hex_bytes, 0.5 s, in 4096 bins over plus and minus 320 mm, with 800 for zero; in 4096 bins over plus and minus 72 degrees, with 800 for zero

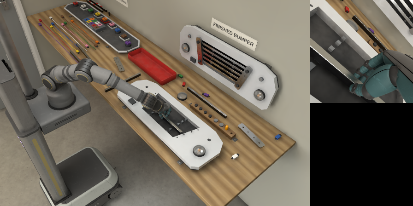R 45 1095 1013, -2 100 3, 81 0 58, 7, tips 13 27 105, 20 47 106, 5 48 105. Base. Camera 1162, 0 70 71, 100 0 0

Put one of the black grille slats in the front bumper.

800801848800800800FFF800800800800800800800800800800800800
